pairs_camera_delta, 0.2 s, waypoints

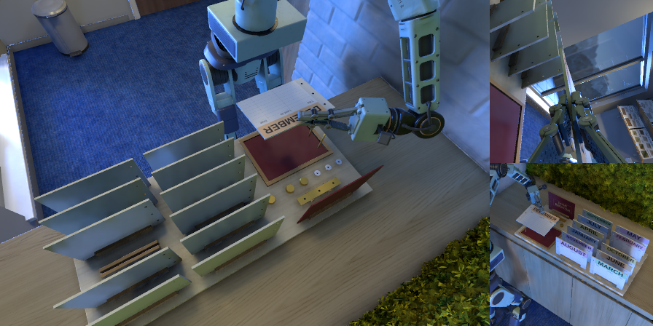R 151 -112 641, -100 -4 7, -3 -59 -81, 3. Base. Camera 687, 3 -49 -87

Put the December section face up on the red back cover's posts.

position x=+15 y=+25 z=+41 rotation rx=+4.4 ry=-1.9 rz=+1.0 grip=-3 | base forward=+0 left=+0 turn_left=+0.0
